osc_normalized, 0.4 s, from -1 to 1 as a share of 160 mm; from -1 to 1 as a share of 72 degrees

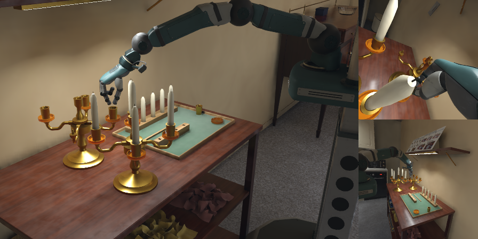R 740 387 1002, 4 -3 -100, 85 53 1, 0, tips 15 37 125, 16 56 126, 6 44 74. Base. Camera 36 1520 1503, 33 -86 -40, -93 -37 2

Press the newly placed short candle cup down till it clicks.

[-0.021, 0.025, -0.033, 0.033, 0.028, -0.054, 0.99, 0.000, 0.000, 0.000, 0.000, 0.000, 0.000, 0.000, 0.000, 0.000, 0.000, 0.000, 0.000]
